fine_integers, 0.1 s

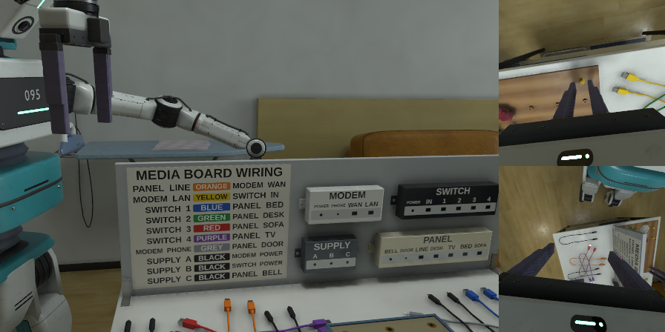R 341 -149 453, 0 0 -100, 0 100 0, 128. L 570 436 45, 4 -14 -99, 95 30 0, 28. Base. Camera 692 -777 538, -12 97 -23, 99 13 2
34140,-14928,45266,0,31412,6,12800,57026,43645,4478,17870,24310,-1354,2793,0,0,0

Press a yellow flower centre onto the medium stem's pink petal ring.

34155,-14936,45259,-1,31414,6,12800,57026,43642,2978,17870,24324,-1327,2793,-3,5,1
